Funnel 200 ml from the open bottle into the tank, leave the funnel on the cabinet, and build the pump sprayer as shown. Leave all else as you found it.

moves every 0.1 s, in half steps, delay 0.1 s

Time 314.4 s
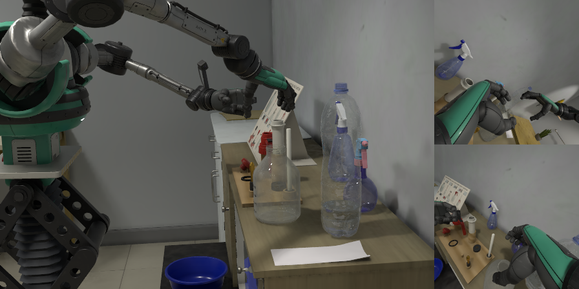C512 R526548581495591540589486543077t515501624i521593625m504593625r488594622l472594607e450482494 L511549630505500400400500495036t515479625i524428625m506428625r490459566l479461560e415521712

R516500503462492495500e519492535 L500498500
R514502502464492495500e519494537
R514502502466492495500e519498533
R512504502470492497500e519504529
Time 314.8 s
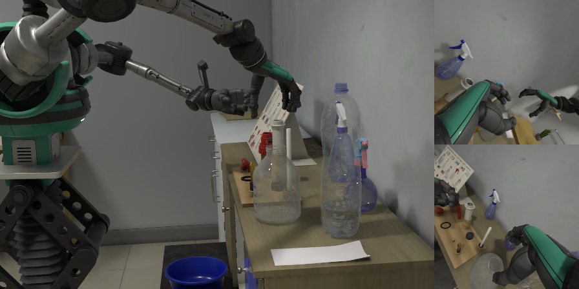C512 R530549580498599515586494551077t515501624i521593625m504593625r488594622l472594607e454480501 L511549630505500400400500495036t515479625i524428625m506428625r490459566l479461560e415521712

R508502500480494497500e513504518
R504502500e506502508
Re500500500
hold
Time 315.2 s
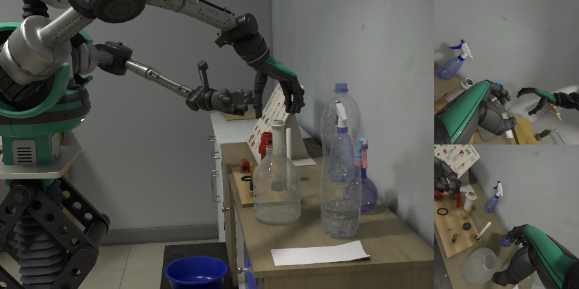C512 R532550580500600500583500555077t515501624i521593625m504593625r488594622l472594607e456480505 L511549630505500400400500495036t515479625i524428625m506428625r490459566l479461560e415521712

hold
E503504
E518524
E540555
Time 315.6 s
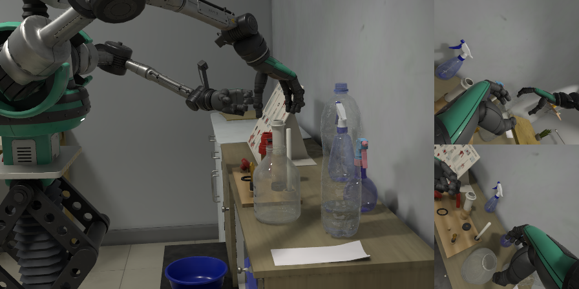C512 R532550580500600500583500555077t515501624i521593625m504593625r488594622l472594607e456480505 L511549630505500400400500495036t515479625i524428625m506428625r490459566l479461560e415521712

E564589
E580610
E581612
E567592
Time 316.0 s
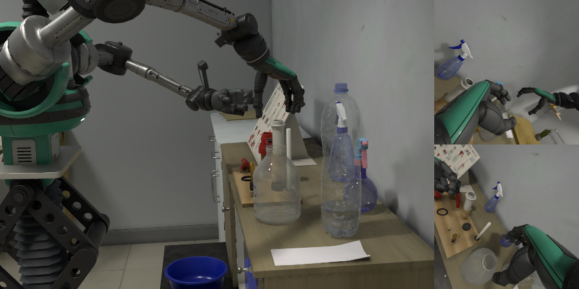C512 R532550580500600500583500555077t515501624i521593625m504593625r488594622l472594607e456480505 L511549630505500400400500495036t515479625i524428625m506428625r490459566l479461560e415521712

E542558
hold
hold
hold
